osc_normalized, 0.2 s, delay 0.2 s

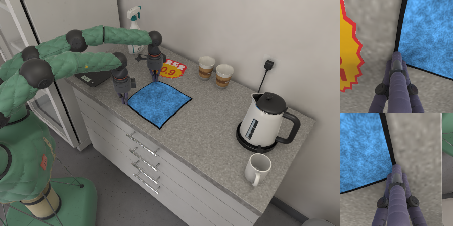R 554 193 14, 1 0 -100, -49 -87 -1, 6. L 713 356 14, -1 0 -100, 1 -100 0, 6. Camera 670 -726 906, 8 68 -73, 99 -10 2

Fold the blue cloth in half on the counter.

[-0.061, 0.042, 0.067, 0.006, 0.009, 0.012, 0.92, -0.063, 0.049, 0.072, 0.005, -0.001, 0.001, 0.88]
